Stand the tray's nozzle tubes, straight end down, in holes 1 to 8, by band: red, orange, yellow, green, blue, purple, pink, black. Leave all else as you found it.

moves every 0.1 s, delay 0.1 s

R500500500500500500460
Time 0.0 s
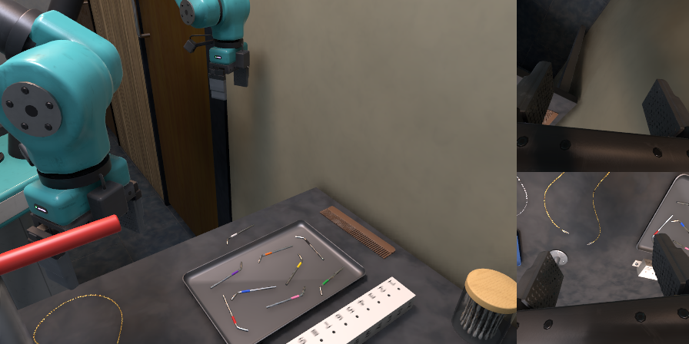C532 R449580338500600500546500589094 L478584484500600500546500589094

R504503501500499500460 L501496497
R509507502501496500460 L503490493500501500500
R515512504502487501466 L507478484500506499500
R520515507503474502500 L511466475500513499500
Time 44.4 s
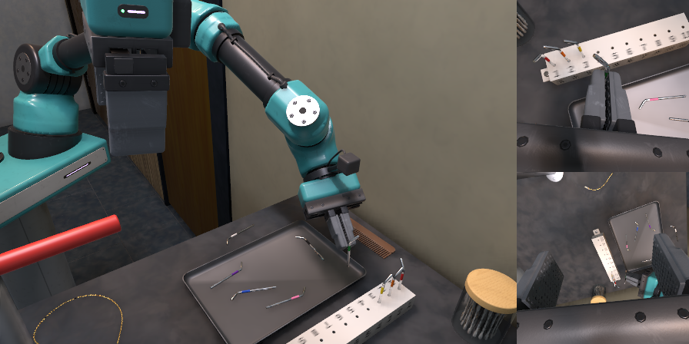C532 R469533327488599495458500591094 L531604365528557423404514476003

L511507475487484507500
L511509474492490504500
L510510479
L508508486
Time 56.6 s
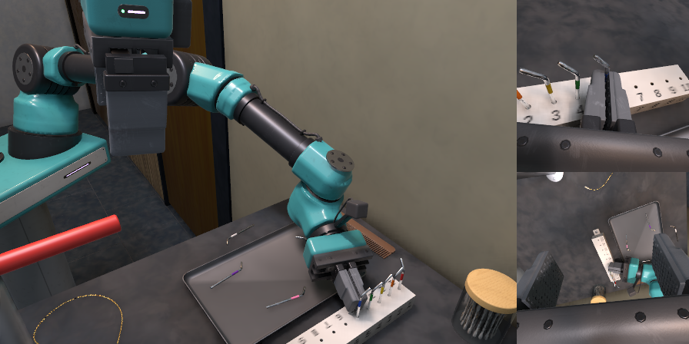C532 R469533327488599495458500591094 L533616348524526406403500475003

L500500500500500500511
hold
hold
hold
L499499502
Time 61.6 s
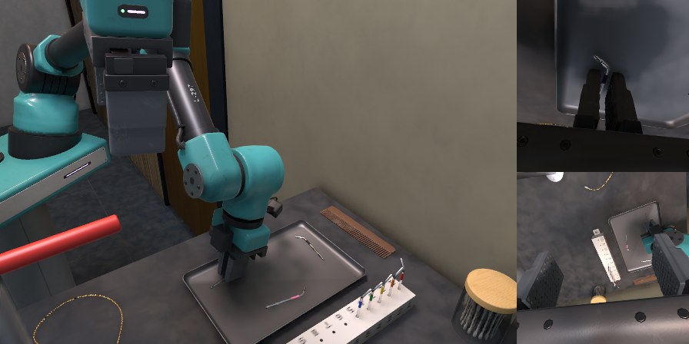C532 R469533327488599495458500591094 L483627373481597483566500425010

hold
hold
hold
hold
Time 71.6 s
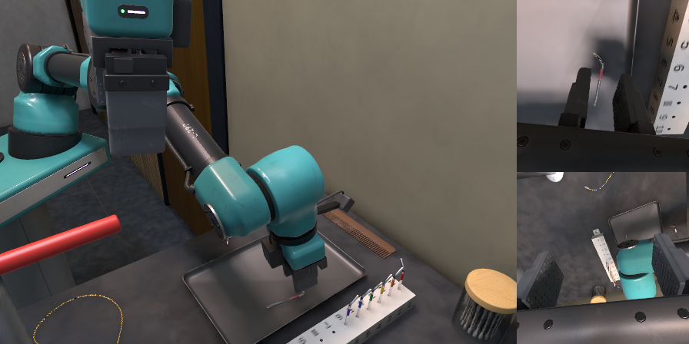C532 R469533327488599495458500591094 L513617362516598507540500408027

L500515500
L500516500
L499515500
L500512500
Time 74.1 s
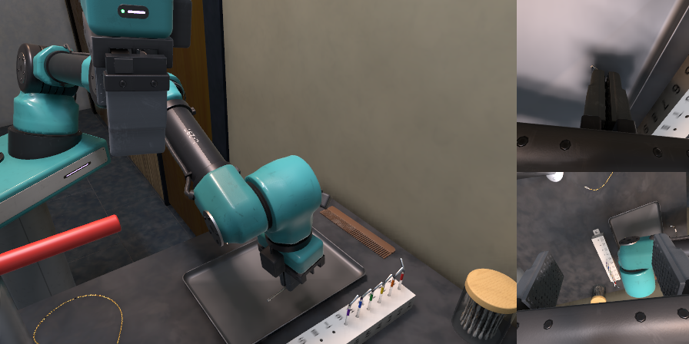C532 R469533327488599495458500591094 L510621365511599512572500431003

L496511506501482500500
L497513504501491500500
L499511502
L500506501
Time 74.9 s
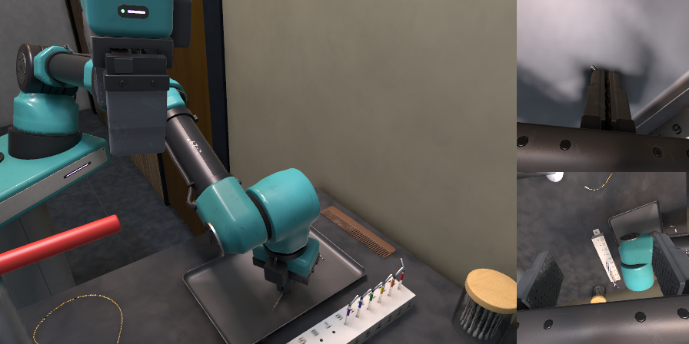C532 R469533327488599495458500591094 L508627368508598516589500455003

hold
hold
hold
L500499499500500500513
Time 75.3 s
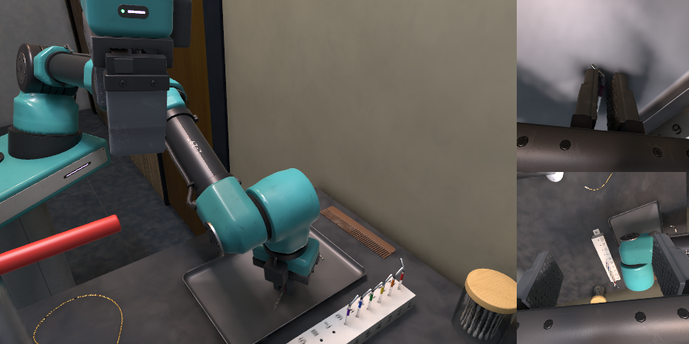C532 R469533327488599495458500591094 L508627368508598516589500455014

L500492499
L500483499498500501500
L499472497490500506500
L497468494481500511500
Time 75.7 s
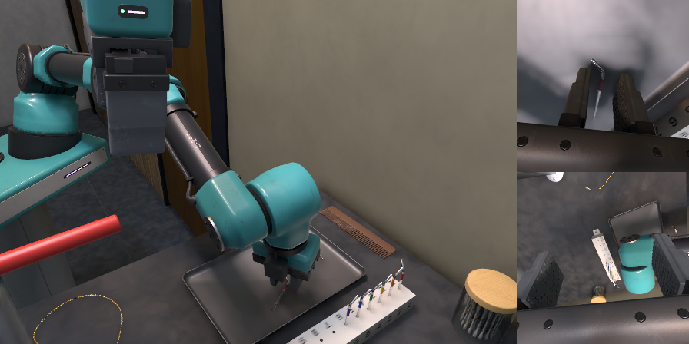C532 R469533327488599495458500591094 L508623368507599515589500455027

L496478493476500513500
L496493493476500512500
L498504495484499507500
L499508498493499503500
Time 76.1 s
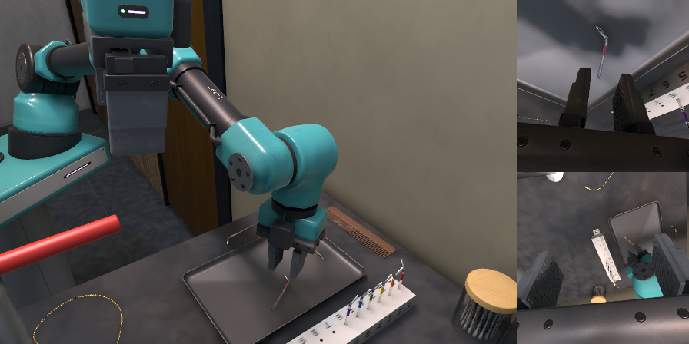C532 R469533327488599495458500591094 L507614365491598484589501455027

L499507499
L500503500499500500500
hold
hold
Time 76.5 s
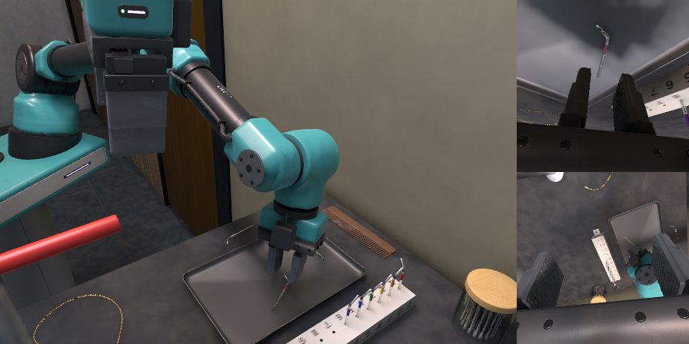C532 R469533327488599495458500591094 L507617364489597477590500456027

L500506500500500500484
L499511499
L499515499
L500515500
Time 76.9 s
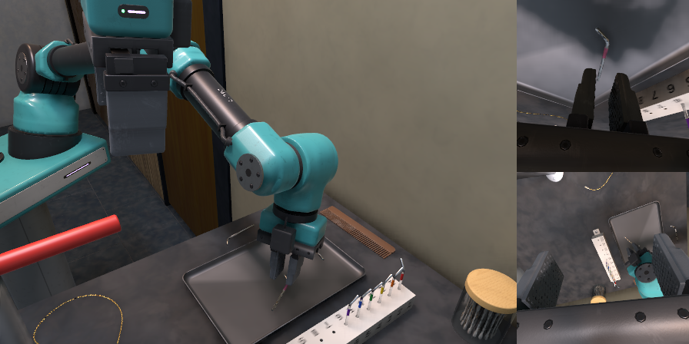C532 R469533327488599495458500591094 L506619364489597477590500456013

L500515500
L499513500
L499510500
L500506500
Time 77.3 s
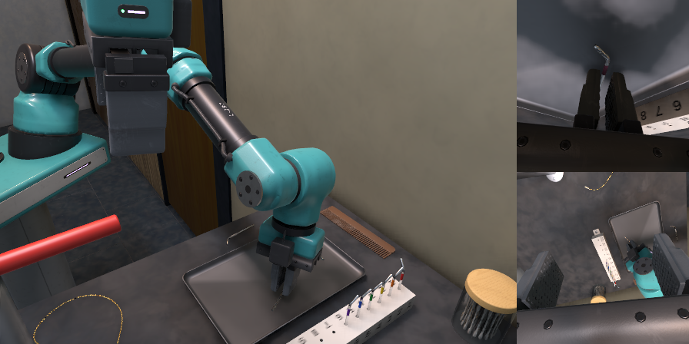C532 R469533327488599495458500591094 L506625364489597477590500456011

L501503500
L501502500
L500502500
L500502500500500500490
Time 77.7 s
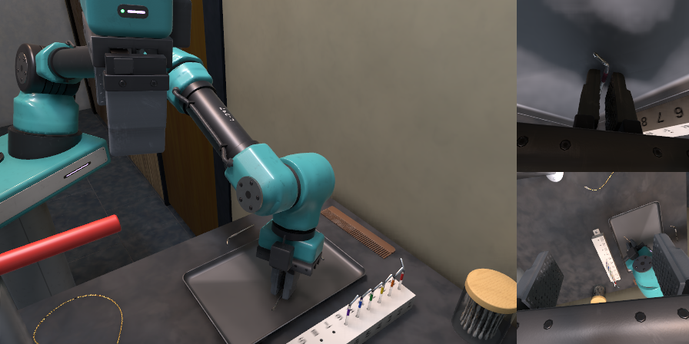C532 R469533327488599495458500591094 L506627364489597477590500456010

hold
hold
hold
hold
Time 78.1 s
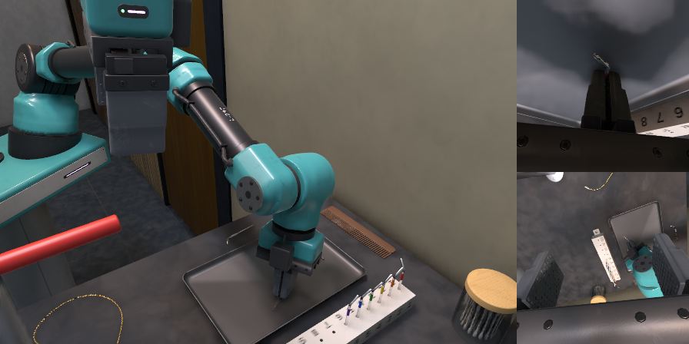C532 R469533327488599495458500591094 L506627364489597477590500456002

hold
L500496500
L501488498499498501500
L504478494497490505500
L508474491494481510500
L511477491490471515500
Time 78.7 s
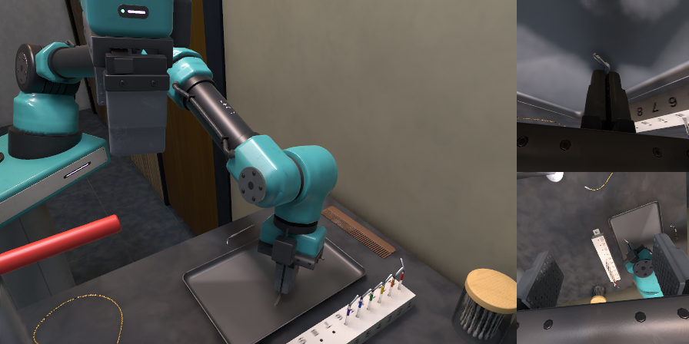C532 R469533327488599495458500591094 L507622363487596474592502462002

L512482492488463520500
L512486493488460524500
L512489493488461526500
L512490494489461527500
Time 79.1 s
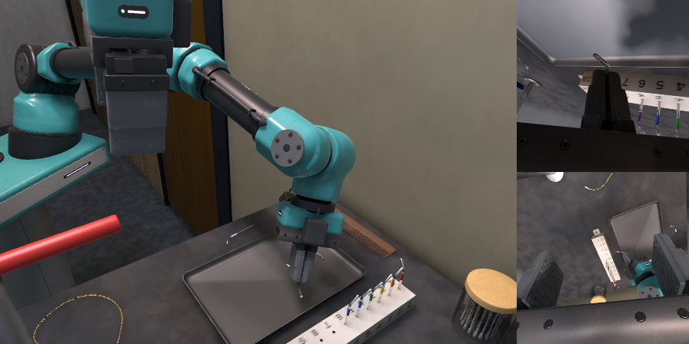C532 R469533327488599495458500591094 L513613359480583448594532515002

L512491495490462529500
L511492495490463530500
L511495496490464531500
L509496496490465533500
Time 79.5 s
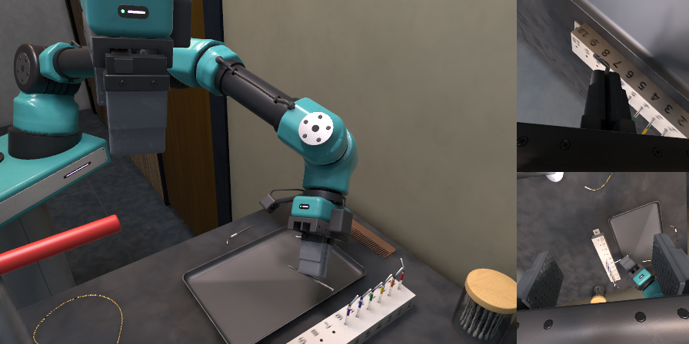C532 R469533327488599495458500591094 L517610357483568428558566548003

L508497495490466534500
L506497495490467535500
L505499495489468535500
L504499494489469536500
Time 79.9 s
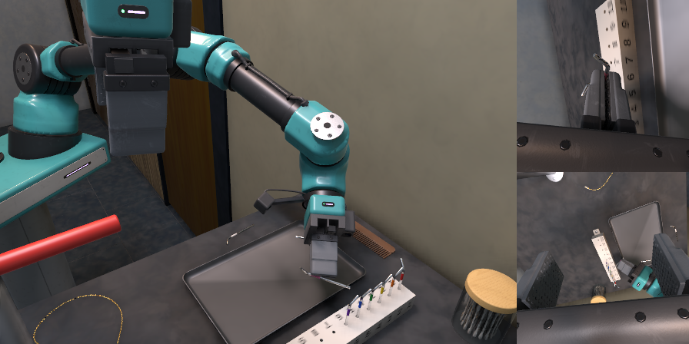C532 R469533327488599495458500591094 L521608354495549413490586549003

L502499494488471537500
L500500493487472537500
L500501492487473538500
L499500490487475537500
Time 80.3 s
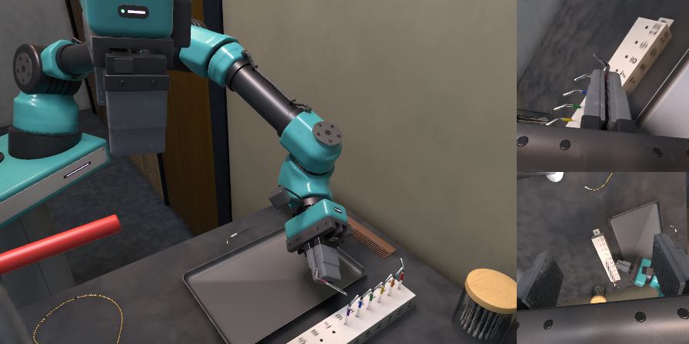C532 R469533327488599495458500591094 L522608352513534407429569515003

L499499490487476535500
L499499490487479531500
L500500489488482527500
L503501486492488519500
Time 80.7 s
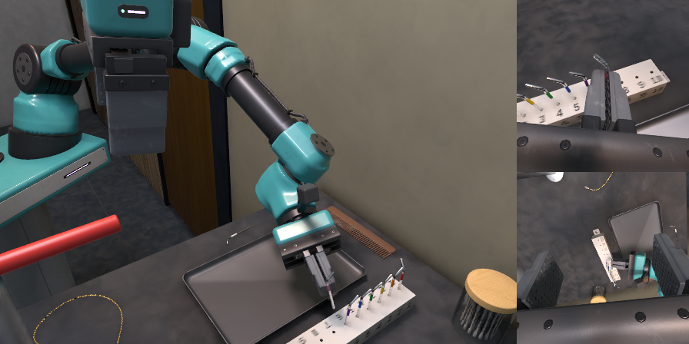C532 R469533327488599495458500591094 L521608347531527409406521475003

L504502485495493511500
L504503489
L503503494500499501500
L502502497
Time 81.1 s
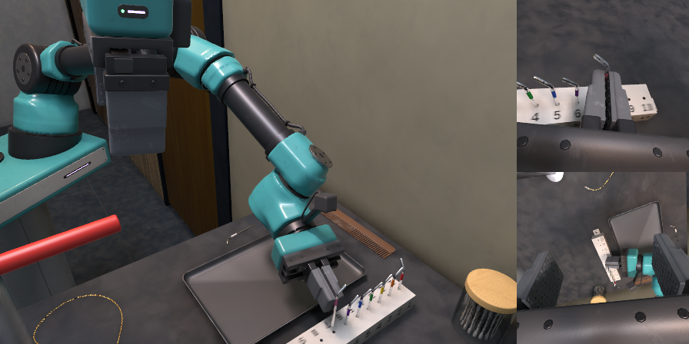C532 R469533327488599495458500591094 L523608342537526411408500462003

hold
hold
hold
L499501500
L499503500
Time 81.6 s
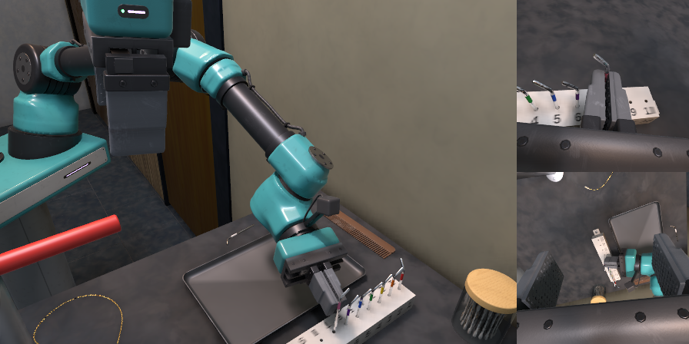C532 R469533327488599495458500591094 L523609341537526411408500462003

L500505500
L500504500
L500502500
L500502500
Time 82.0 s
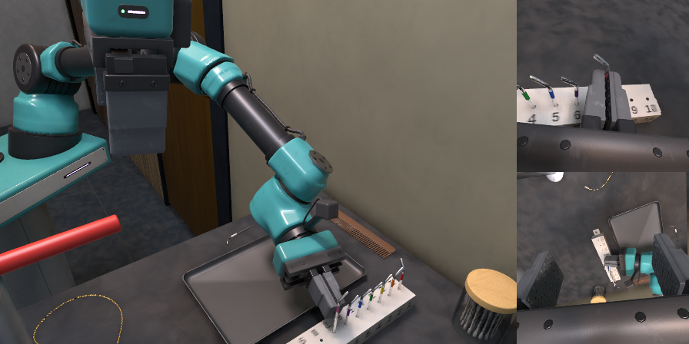C532 R469533327488599495458500591094 L523611341537526411408500462003

L501502500
L500502500
L500503500
L500504500
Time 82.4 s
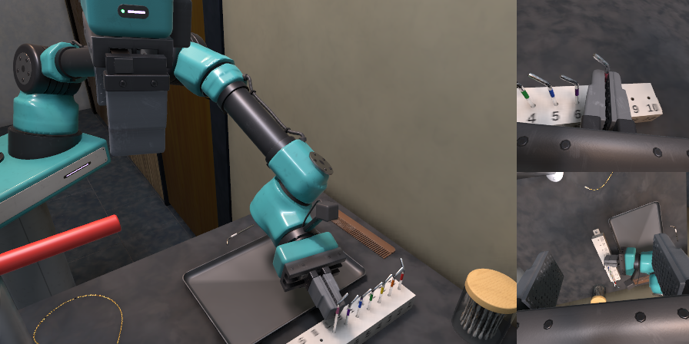C532 R469533327488599495458500591094 L523611341537526411408500462003

L500505500
L500505500
L500504500
L500504500
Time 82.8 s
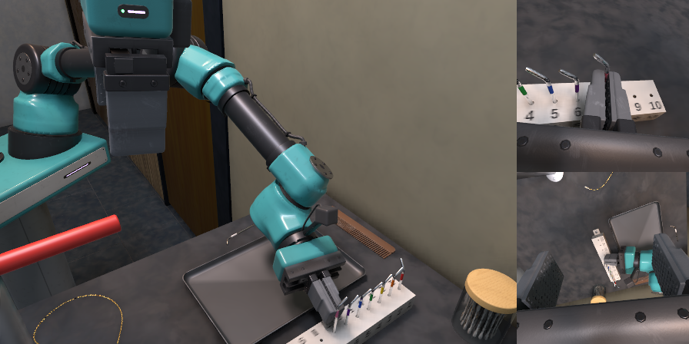C532 R469533327488599495458500591094 L523614341537526411408500462003

L500505500
L500505500
L500504500
hold
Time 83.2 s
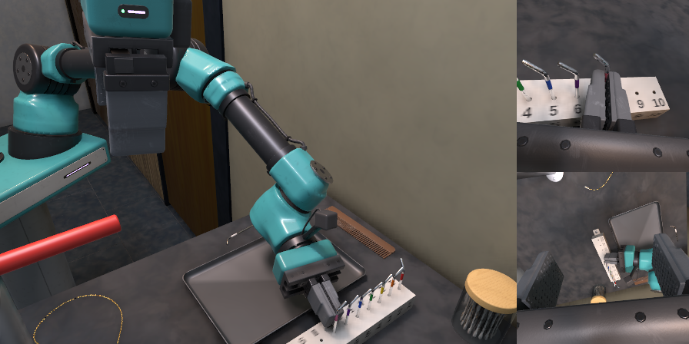C532 R469533327488599495458500591094 L523615341537526411408500462003

hold
L500500500500500500511
hold
hold
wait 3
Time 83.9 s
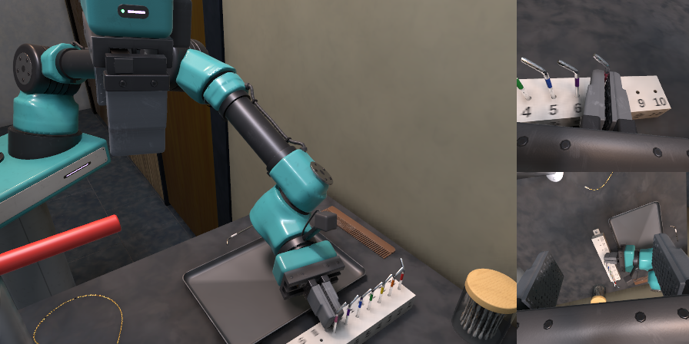C532 R469533327488599495458500591094 L523616341537526411408500462008

hold
L499499504
L497497509
L496495519502502496500
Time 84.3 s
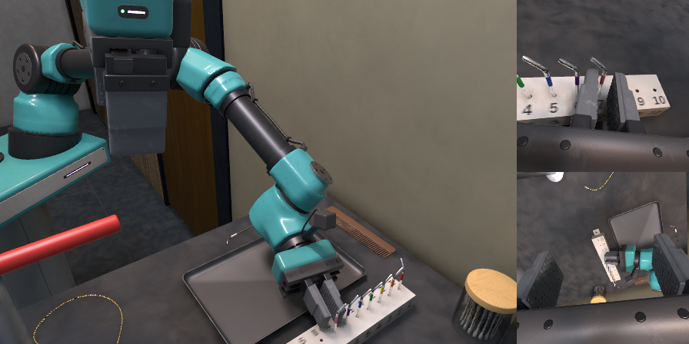C532 R469533327488599495458500591094 L523615342537526411408500462014

L495495530505506491513
L498494535510512484500
L501496533516519475500
L502497528519523470500
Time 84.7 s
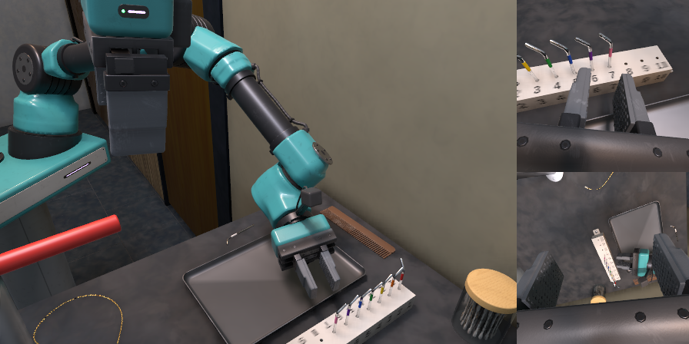C532 R469533327488599495458500591094 L522613356529531409406527480027

L504498525520525469500
L504498523519526469500
L504497524519527468500
L504497524520529469500
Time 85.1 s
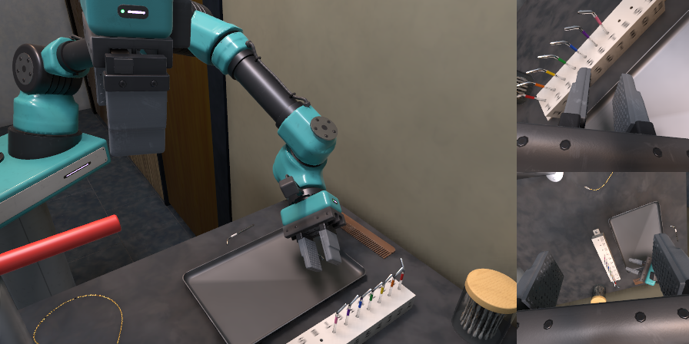C532 R469533327488599495458500591094 L523612366514545412425563520027

L504498522520530470500
L503498521520531469500
L502498520519532470500
L501499519520534471500
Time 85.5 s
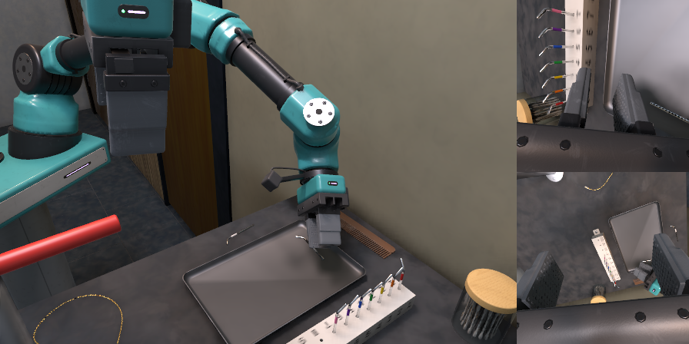C532 R469533327488599495458500591094 L524611377501568427487573567027

L500500519520534472500
L498501518520536473500
L498502516521536474500
L497503515521536475500
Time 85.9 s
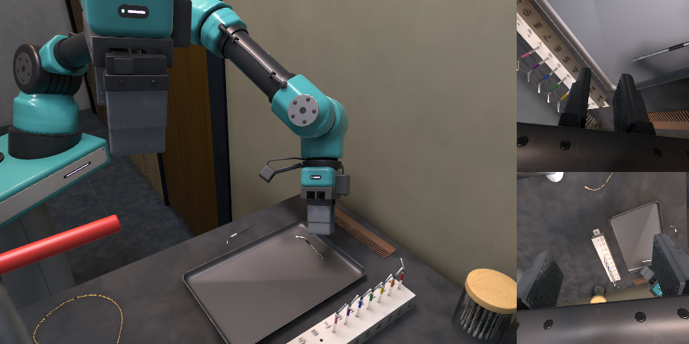C532 R469533327488599495458500591094 L524611384499585447543548576027

L496504514521535477500
L496506514519531481500
L497508515516525485500
L498509513510516490500
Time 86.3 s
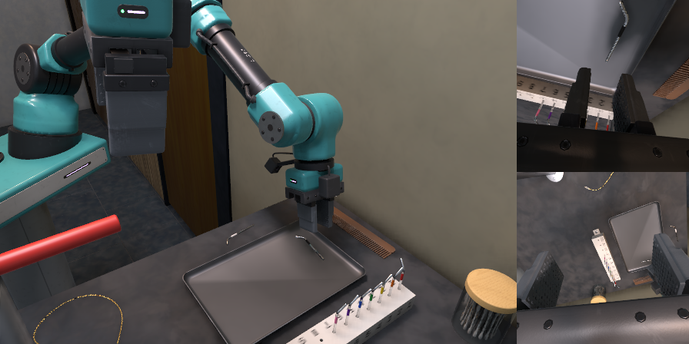C532 R469533327488599495458500591094 L522614391509596474587505549027

L499509509504507496500
L500507505
L500503502
hold
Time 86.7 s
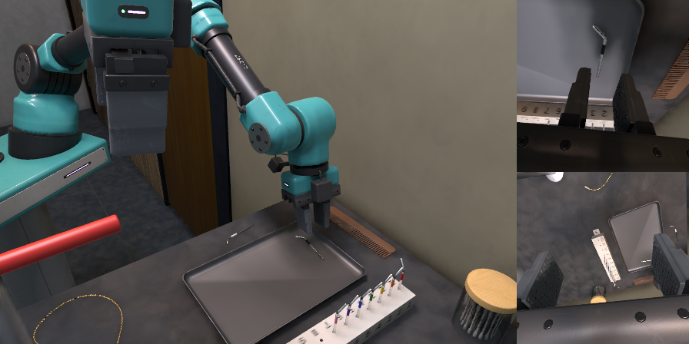C532 R469533327488599495458500591094 L522617394511597477590500544027

hold
L500501500500499500484
L500506499
L499511498
L499514498500499500500
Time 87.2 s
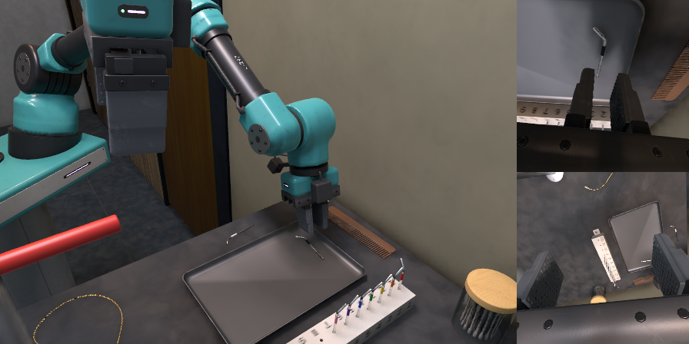C532 R469533327488599495458500591094 L522618394511597477590500544016

L500515498500498500500
L500515499
L500513499
L500509500
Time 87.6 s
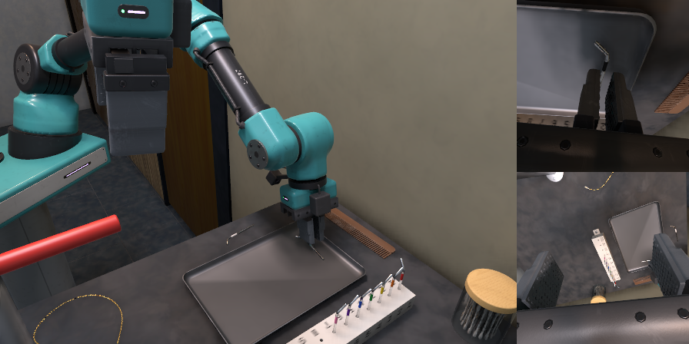C532 R469533327488599495458500591094 L521624393511597477589500546011

L500506500
L500504500
L500503500
L500502500500500500490
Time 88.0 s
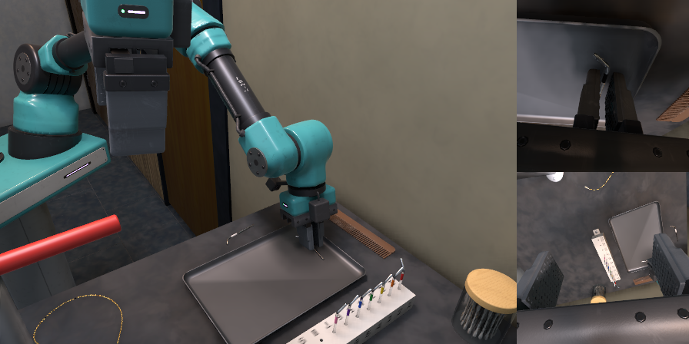C532 R469533327488599495458500591094 L521627393512597477589500546010

hold
hold
hold
hold
